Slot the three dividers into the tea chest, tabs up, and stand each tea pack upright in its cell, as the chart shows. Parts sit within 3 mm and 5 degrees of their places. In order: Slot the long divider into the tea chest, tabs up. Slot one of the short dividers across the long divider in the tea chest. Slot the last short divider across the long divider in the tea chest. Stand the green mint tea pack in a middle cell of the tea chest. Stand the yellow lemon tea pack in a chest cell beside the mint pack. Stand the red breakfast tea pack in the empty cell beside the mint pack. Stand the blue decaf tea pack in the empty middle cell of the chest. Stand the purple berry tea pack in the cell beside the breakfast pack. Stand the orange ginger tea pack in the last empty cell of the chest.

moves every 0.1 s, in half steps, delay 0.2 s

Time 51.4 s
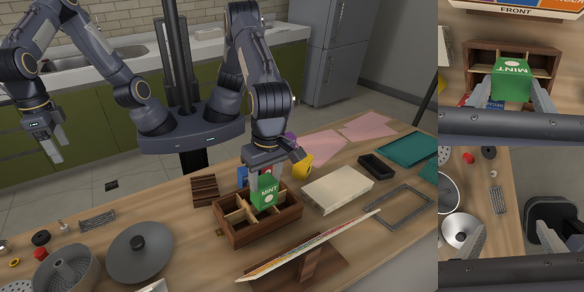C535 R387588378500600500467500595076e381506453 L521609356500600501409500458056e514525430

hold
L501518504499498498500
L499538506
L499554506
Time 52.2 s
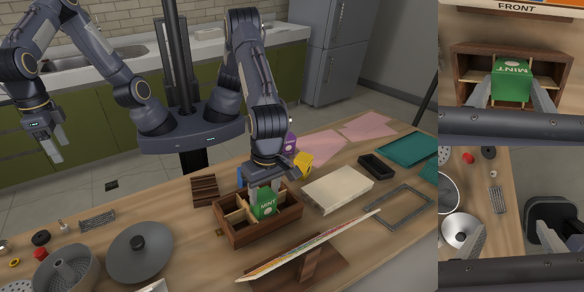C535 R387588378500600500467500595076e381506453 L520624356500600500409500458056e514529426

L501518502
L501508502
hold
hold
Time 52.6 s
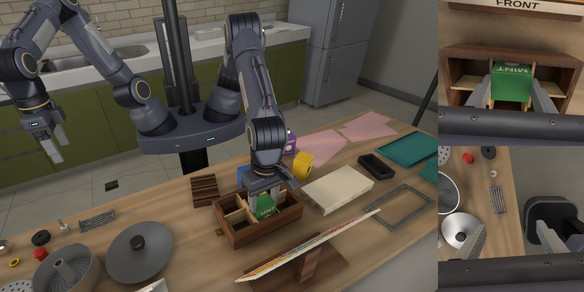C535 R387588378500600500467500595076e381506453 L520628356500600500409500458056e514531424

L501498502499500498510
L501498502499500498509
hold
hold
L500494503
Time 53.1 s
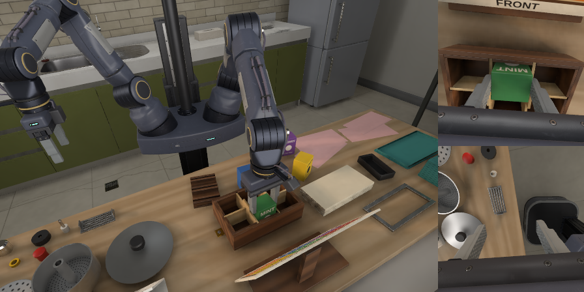C535 R387588378500600500467500595076e381506453 L520629356501600500409501458064e514531424

L500476503
L504456505500502500505
L515450519500510500500
L528454534500520500500
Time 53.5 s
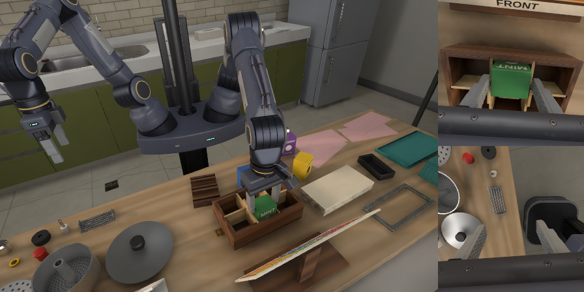C535 R387588378500600500467500595076e381506453 L520626356501600500409501458065e514530425

L538474546501528502500
L543490553501534502500
L545500556500536500500
L545500556500534500500
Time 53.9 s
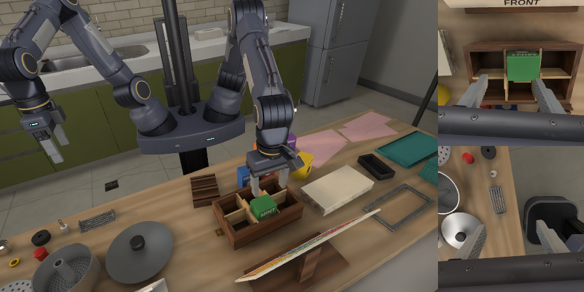C535 R387588378500600500467500595076e381506453 L525618362501600500404500471070e518523432

L547498555500534500500
L547498555500536500500
L544500554500536500500
L544500554500534500500
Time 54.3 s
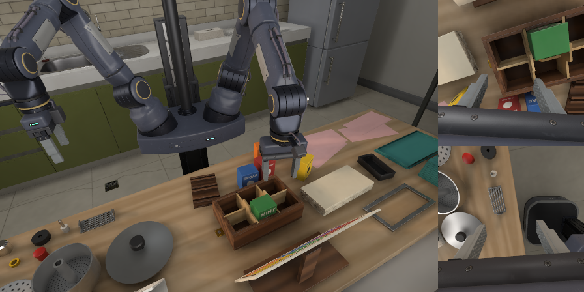C535 R387588378500600500467500595076e381506453 L537618375500600499400500501070e528517442

L545498556502534499500
L545498556500534500500
L544498554500534500500
L544500554500534500500
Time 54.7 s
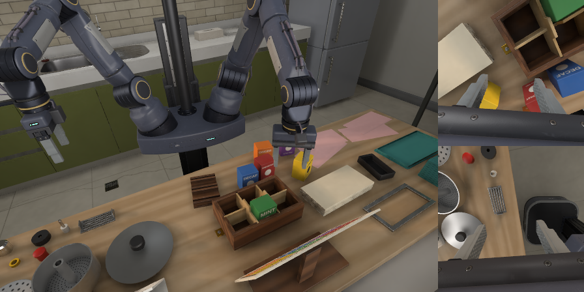C535 R387588378500600500467500595076e381506453 L547618386500600499404501527070e535513451

L546500553500534500500
L543498553500534500500
L541500550502532499500
L535502542502526499500
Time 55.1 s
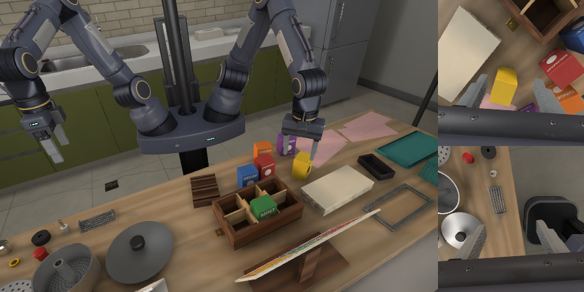C535 R387588378500600500467500595076e381506453 L557618398500600499414500551070e541511460

L520502525500516500500
hold
hold
L500498500
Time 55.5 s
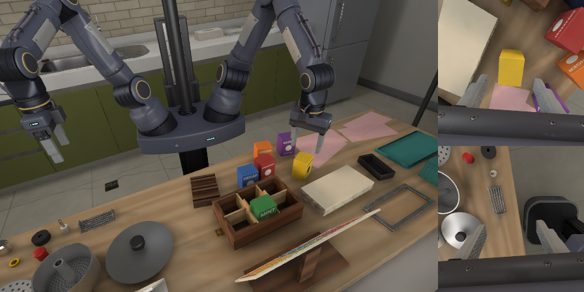C535 R387588378500600500467500595076e381506453 L562619405500600499424500565070e543511464

L501502502
L501520502500498500500
L500538500
L500550500502498499500
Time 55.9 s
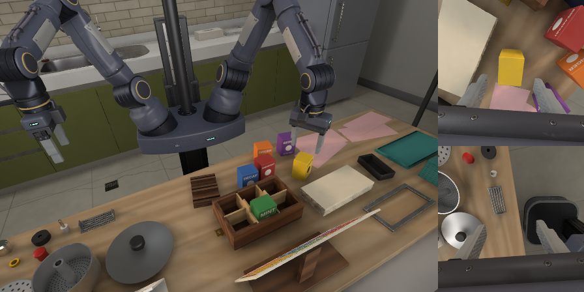C535 R387588378500600500467500595076e381506453 L562619405500600499424501564070e543511463

L501552502502498499460e502520460
L501540502500500500460
L500520503500500500460
L500508503
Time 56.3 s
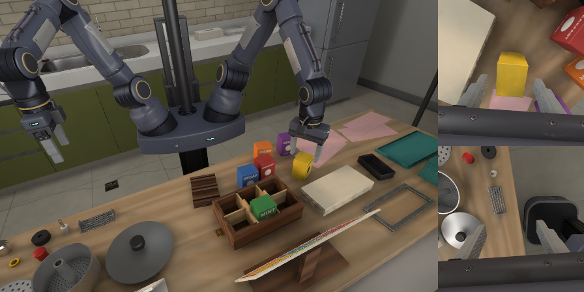C535 R387588378500600500467500595076e381506453 L563630405500600501423500563070e544515455

hold
L498498501498500501460
L498498501498500501460
L501498502500500500490
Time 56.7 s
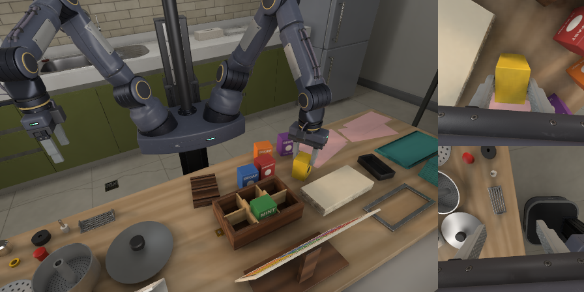C535 R387588378500600500467500595076e381506453 L563632405501600501423500563045e545516455

L501500502500500500490
L500500503500500500490
hold
hold
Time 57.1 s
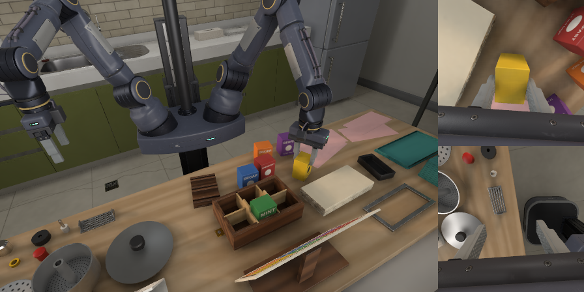C535 R387588378500600500467500595076e381506453 L563632405500600500423500563044e545516455

hold
hold
hold
L498500501
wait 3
L498472501
L498442501
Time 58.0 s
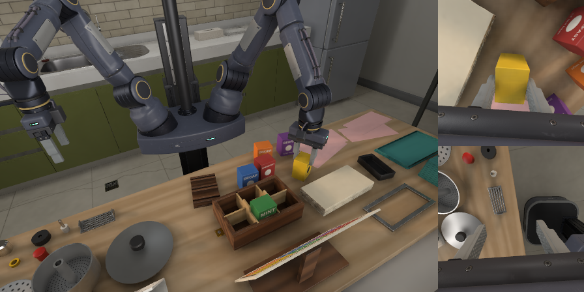C535 R387588378500600500467500595076e381506453 L563632405500600500423500563044e545516455

L497416500
L492402493500502500500
L475406477500506500500
L455424459500510500500
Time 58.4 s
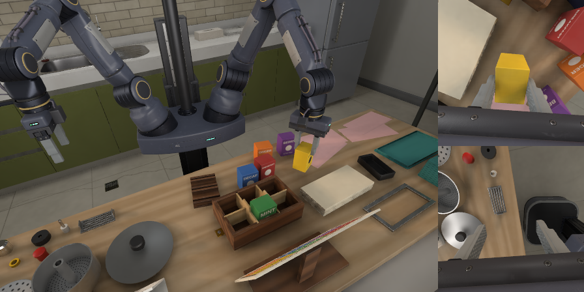C535 R387588378500600500467500595076e381506453 L562618404500600500423500563044e543512461

L439450441500514500500
L430476432500516500500
L424492427500518500500
L421498427500518500500
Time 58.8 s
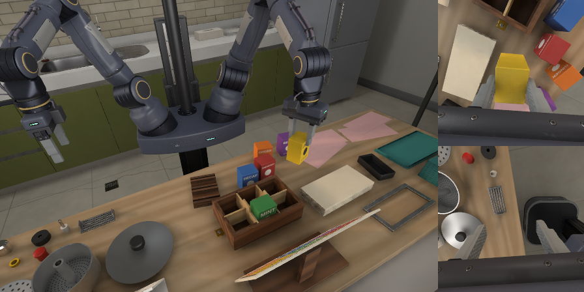C535 R387588378500600500467500595076e381506453 L551604394500600500428500570044e539509464

L422500429500518500500
L425498429498518501500
L425498429498516501500
L425498429500516500500
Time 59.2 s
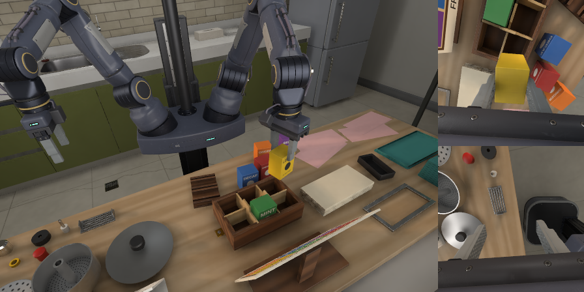C535 R387588378500600500467500595076e381506453 L534604378500600501439500579044e534513451

L424500427500518500500
L424500427497518500500
L425502429497518500500
L432508434498516501500
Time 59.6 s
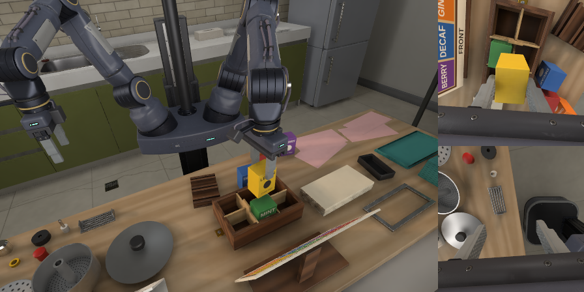C535 R387588378500600500467500595076e381506453 L516604360500600501451500587044e524522434

L452524454498510501500
L476536478498506501500
L492526493
hold
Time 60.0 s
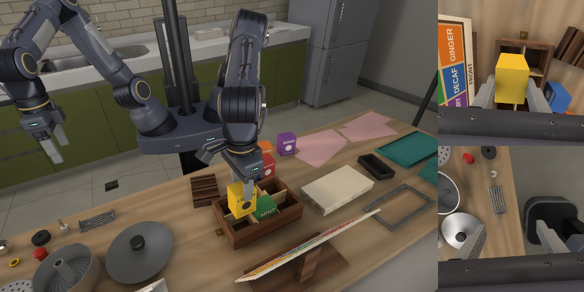C535 R387588378500600500467500595076e381506453 L504609349500600500458500591044e517531424

hold
L501498504
L501502504
L504518505
L506536505
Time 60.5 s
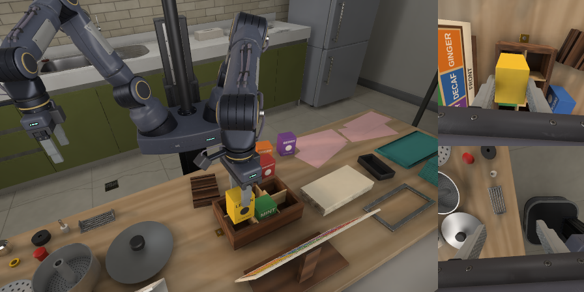C535 R387588378500600500467500595076e381506453 L504610349500600500459500591044e517532424

L506552505
L504562505
L502558503e491520485
L500546503e490516487
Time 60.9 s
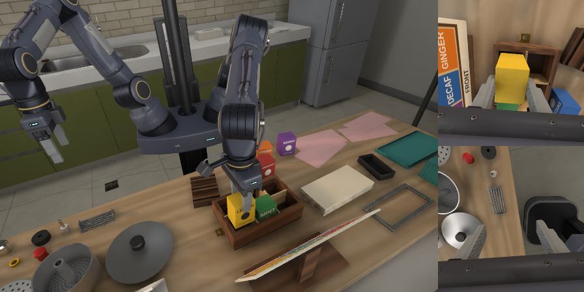C535 R387588378500600500467500595076e381506453 L505619349500600500459500591044e518535422

L498530501e497512490
L502520503e501510492
Le500506497
hold
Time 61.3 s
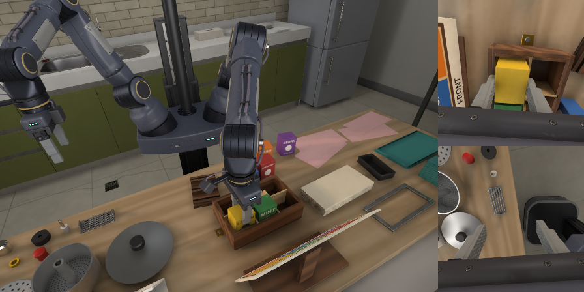C535 R387588378500600500467500595076e381505453 L505628349500600500459500591044e517537420

hold
hold
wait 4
L500496500
hold
